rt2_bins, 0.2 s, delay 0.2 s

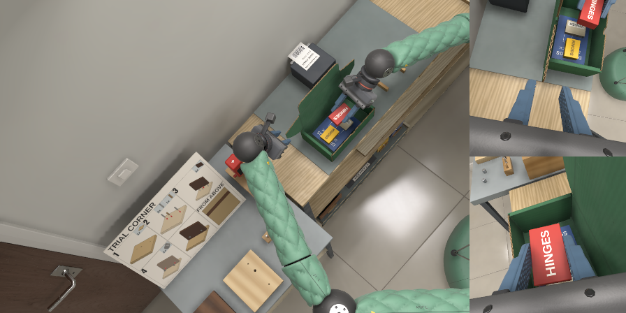R 813 24 135, 22 74 -63, 96 -28 0, 41. L 914 205 207, -9 -52 -85, -98 18 0, 32. Base. Camera 488 527 1751, 32 -12 -94, -81 -55 -21

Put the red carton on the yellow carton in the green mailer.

0 131 137 106 126 128 130 167 128 128 128 128 128 128 181 128 128 128
